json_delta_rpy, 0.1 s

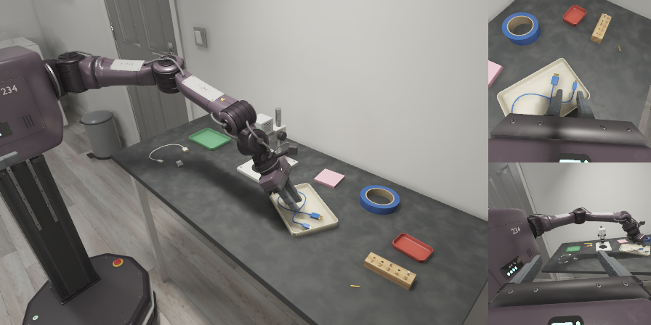R 329 -69 355, -20 98 -7, 97 19 -13, 110. L 739 456 82, 52 21 -82, 37 -93 0, 27. Camera 1158 -146 687, -60 59 -54, 73 68 -6

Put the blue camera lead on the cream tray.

{"left": {"position": {"x": -6.0, "y": -2.2, "z": 18.4}}}
